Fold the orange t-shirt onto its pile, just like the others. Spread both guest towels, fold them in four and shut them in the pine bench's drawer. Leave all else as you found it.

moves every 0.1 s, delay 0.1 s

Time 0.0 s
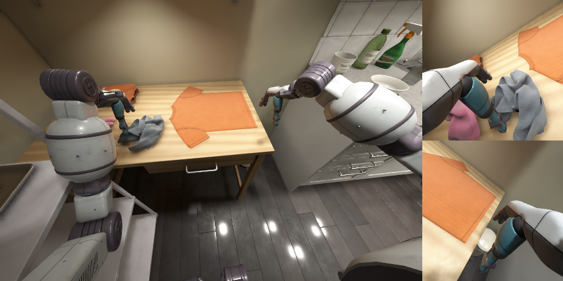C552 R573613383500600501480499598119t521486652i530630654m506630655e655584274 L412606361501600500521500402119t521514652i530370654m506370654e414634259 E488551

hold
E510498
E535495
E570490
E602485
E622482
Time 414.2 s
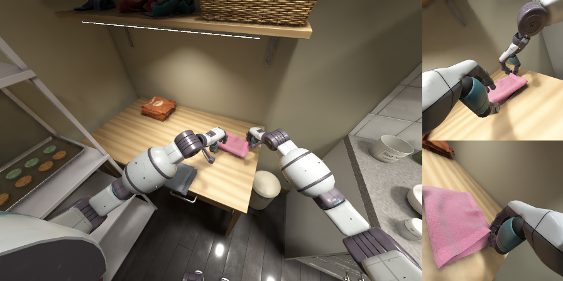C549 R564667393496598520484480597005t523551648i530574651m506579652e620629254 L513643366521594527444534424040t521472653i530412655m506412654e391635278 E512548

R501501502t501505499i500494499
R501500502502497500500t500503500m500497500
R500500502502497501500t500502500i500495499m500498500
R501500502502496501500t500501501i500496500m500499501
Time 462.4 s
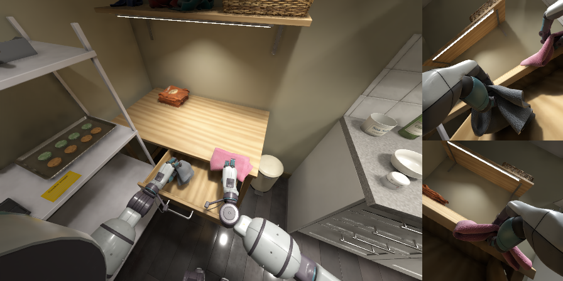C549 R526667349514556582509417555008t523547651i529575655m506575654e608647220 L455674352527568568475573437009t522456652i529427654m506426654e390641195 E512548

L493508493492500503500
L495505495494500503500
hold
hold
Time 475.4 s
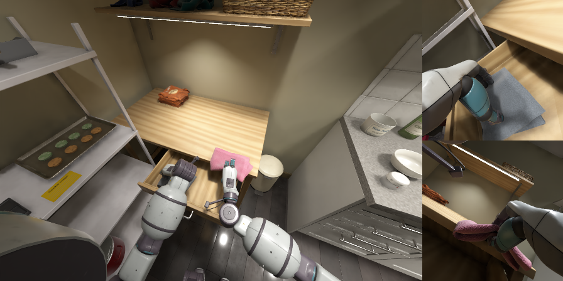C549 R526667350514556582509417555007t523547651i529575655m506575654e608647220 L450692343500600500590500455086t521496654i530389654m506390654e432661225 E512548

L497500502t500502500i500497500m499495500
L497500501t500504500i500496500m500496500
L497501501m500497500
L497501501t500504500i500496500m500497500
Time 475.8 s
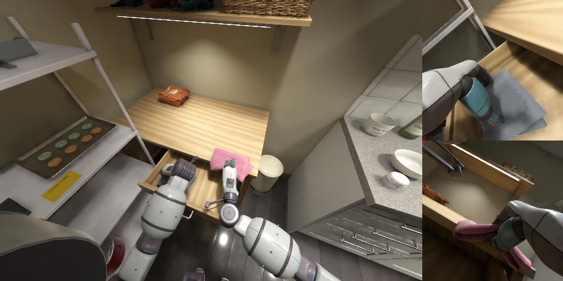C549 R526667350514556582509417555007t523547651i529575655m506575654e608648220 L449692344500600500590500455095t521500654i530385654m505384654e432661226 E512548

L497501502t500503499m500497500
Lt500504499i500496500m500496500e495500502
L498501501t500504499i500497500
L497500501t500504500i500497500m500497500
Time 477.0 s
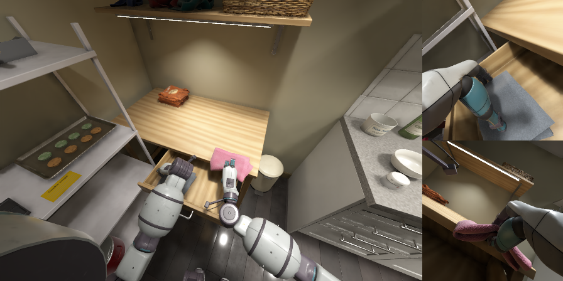C549 R526667349514556582509417555007t523547651i529575655m506575654e608647220 L446692345500600500590500455118t522513652i530374654m505373655e430661227 E512548

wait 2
Lt500499500
Lt500496501
L500499500t500491502i500502501m501502500
L500495500i500500501m501500500
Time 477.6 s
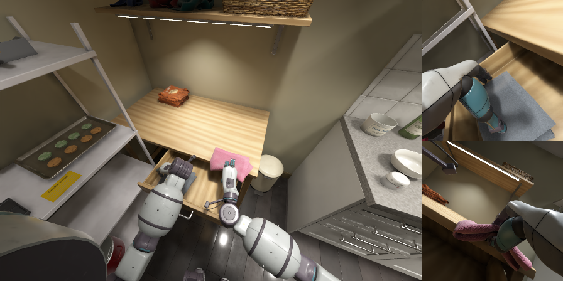C549 R526667349514556582509417555007t523547651i529575655m506575654e608648220 L446692345500600500590500455119t522515650i530371653m505370655e429661227 E512548

L500492500t500492502i500502501m500502500
L500492500t501497501i501500500m500499500
L500494499t500499501i500502500m500502500
L501497498t500503500i500501500
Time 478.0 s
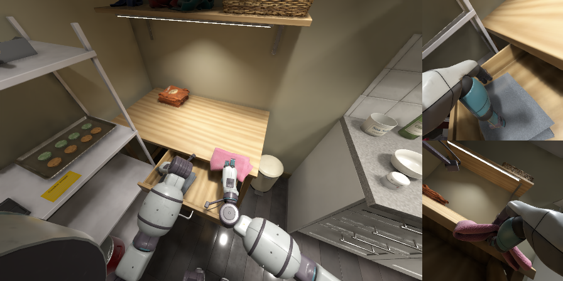C549 R526667349514556582509417555007t523547651i529575655m506575654e608647220 L446689345500600500589500455114t522506653i530372654m506371655e430661227 E512548

L502499498t500502500i500503500m500504500
L503500498
L504499498t500498500i500504500
L505499497i500501500
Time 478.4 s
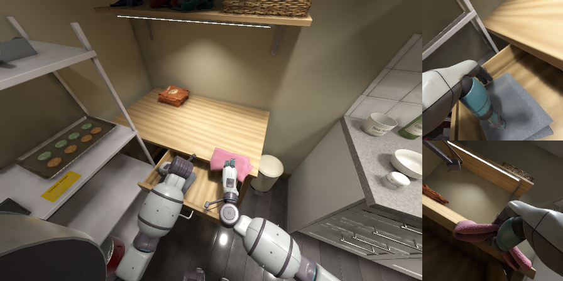C549 R526667349514556582509417555007t523547651i529575655m506575654e608647220 L446688344500600500590500455112t522508653i530376654m506375654e430661227 E512548

L505500497t500492501i500504501m500502500
L505500497t500497500i500503500
L505500497t500496500i500505500m500505500
L505500497m500505500
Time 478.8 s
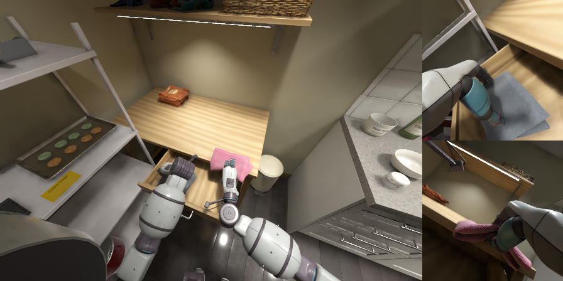C549 R526667349514556582509417555007t523547651i529575655m506575654e608647220 L448688343500600500590500455104t522503654i530380655m506376654e431661226 E512548

L505500497t500496500i500504500m500505500
L504500498i500503500m500505500
L503500498t500496500i500505500m500505500
L502500499m500505500
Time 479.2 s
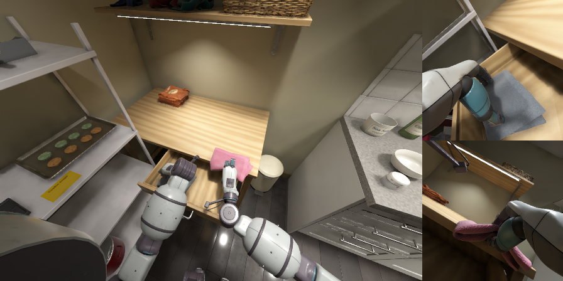C549 R526667349514556582509417555007t523547651i529575655m506575654e608648220 L450688342500600500589500455094t522499653i530385655m506383654e432661225 E512548

L502500499t500495500i500503500m500501500
L501501500t499499500i500501500m500501500
L500502499m500501500
L500504500
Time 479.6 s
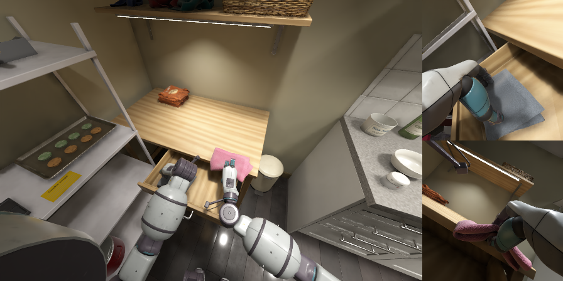C549 R526667349514556582509417555007t523547651i529575655m506575654e608648220 L451688342500600500590500455088t521496653i530388655m506386654e433661225 E512548

L501505500e496499499
L501507500e496499499
L500507500e498500498
L500509499
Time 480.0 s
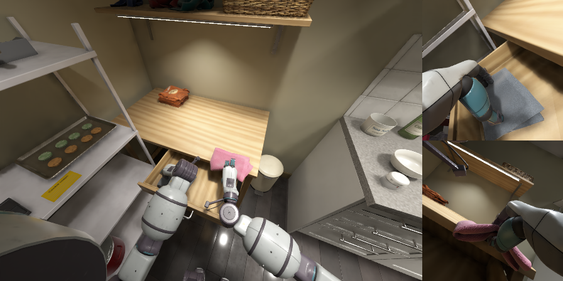C549 R526667350514556582509417555007t523547651i529575655m506575654e608647221 L451691342500600500590500455088t521496653i530388655m506387654e432661225 E512548

L500507500
hold
Lt501499500
hold
Lt501498500
Lm499501500
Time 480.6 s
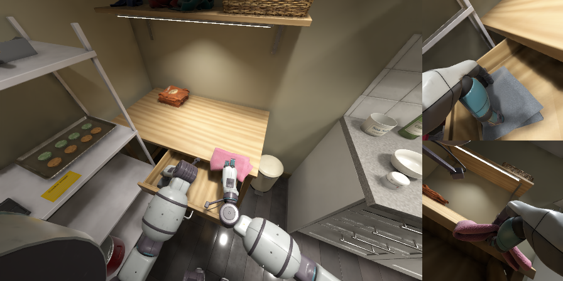C549 R526667349514556582509417555007t523547651i529575655m506575654e608648220 L451693342500600500590500455090t521498653i530388655m506387654e432661224 E512548

L499502500500500500500t500497500
L499503500500500499500i500499500
L499503500499500498500
L499503500499500498500
Lt499498501
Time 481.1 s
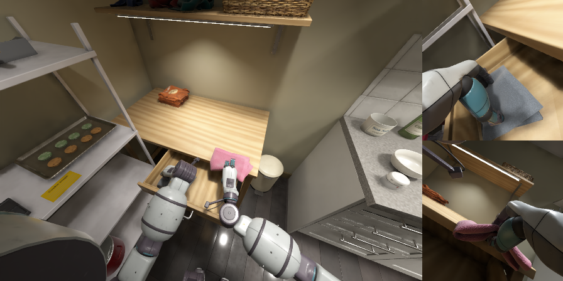C549 R526667349514556582509417555007t523547651i529575655m506575654e608648220 L451693342502600499589498455088t522497653i530388655m505388654e432661224 E512548

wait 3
Lt499498500m501500500
Lt499500500i500497500m501498500
L499502501
L498502501t498503500i500495500m500495501
L497502502
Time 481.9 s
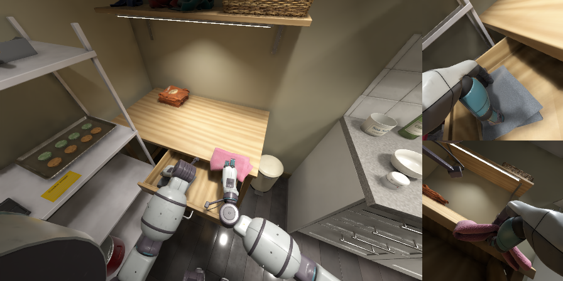C549 R526667349514556582509417555007t523547651i529575655m506575654e608648220 L451693342503600499589497455090t522497654i530386655m506387654e432661224 E512548

L497502501t499503500i500495500m500495501
L497502501t499504500i500495500m500494500
L497502501t499505499i500494499m500492499
L497502501t499506499i500495499m500492499
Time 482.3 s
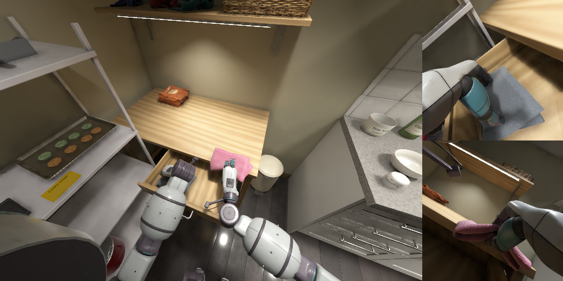C549 R526667349514556582509417555007t523547651i529575655m506575654e608648220 L450693343503600499590497456099t521501654i530381655m506383655e432661225 E512548

L497502501t499508499i500494499m499490499
L497502501t500507499m499491499
L497502501t500506499
L498502502t500506499i500497500m500493500
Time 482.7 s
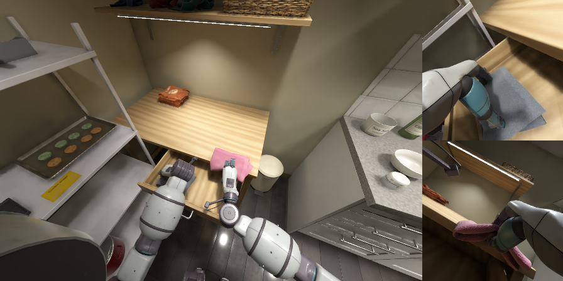C549 R526667349514556582509417555007t523547651i529575655m506575654e608647220 L449693343503600499590497456112t520508653i530375654m505375654e432661225 E512548

L498502502t501506499i500496500m500494500
L498502501t501505499m500494500
L497502501t501504498i500498499m500494499
L497502501t501504498i500498499m500493499
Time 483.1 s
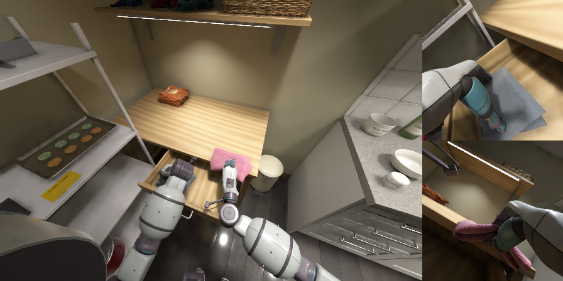C549 R526667349514556582509417555007t523547651i529575655m506575654e608647220 L448693343503600499590497456119t521513652i530371654m505372654e431661225 E512548

L497502502m500493500
L497502502t501504499i501497499m500493500
L497501501t501501500
Lt501499500i500501500m501496500
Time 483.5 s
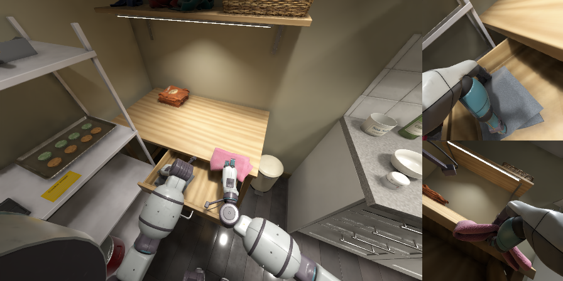C549 R526667349514556582509417555007t523547651i529575655m506575654e608647220 L447694344502600499589497455119t521517650i530368652m506367654e431661225 E512548

L499501500t501497501i500503501m501498500
Lt501496501i500505502
Lt501495502i500506502m500500499
Lt500495501i499507502m500501500
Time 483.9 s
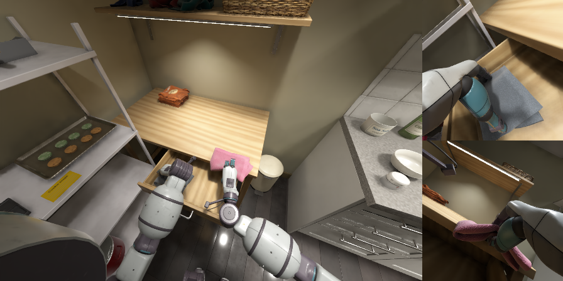C549 R526667349514556582509417555007t523547651i529575655m506575654e608647220 L447694344502600499589498455119t522514651i530370653m506366654e431661225 E512548

Lt500495501i499506502
Li499505501m499502500
Li500505501
Lm499502500
Li500503501
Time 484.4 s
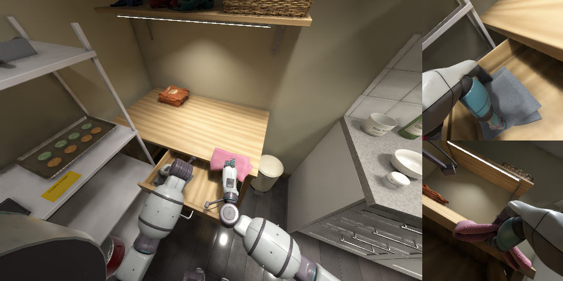C549 R526667349514556582509417555007t523547651i529575655m506575654e608647220 L447694344502600499589498455117t523509652i529377655m506368654e431661225 E512548

Lt499499500i500503501m500502501
Li500504501
hold
Lm500502500
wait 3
Li500503500
hold
hold
Li500505502
Li500506502m500500501
Li500504501
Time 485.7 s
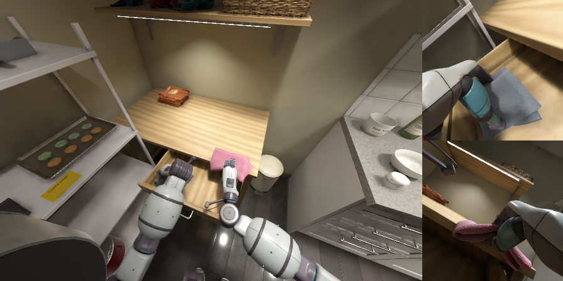C549 R526667349514556582509417555007t523547651i529575655m506575654e608647220 L447694344502600499589498455113t522509652i529380656m506370654e430661225 E512548

Li501502500m500499500
Li501500500
Lt500499500
L501500500t500496501i500504501m500504500
L501494500500501500500t500499500i500501500m500501500
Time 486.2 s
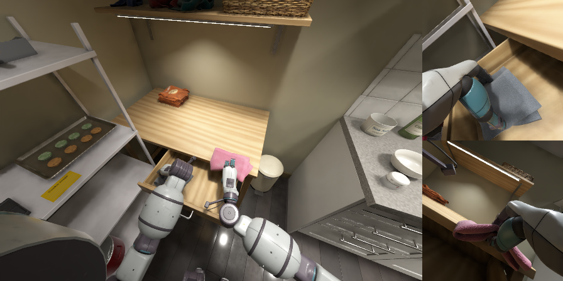C549 R526667349514556582509417555007t523547651i529575655m506575654e608647220 L447694344502600499590498455113t522509652i530381656m506370655e430661225 E512548

L501488500500502500500t500496501i500503501m500505500
L501485500500503501500t500502500i500498499m499500500
L501485500500503501500t499501501i500496499m500503500e492499504
L501486499501503501500t499506500i500490498m500498500
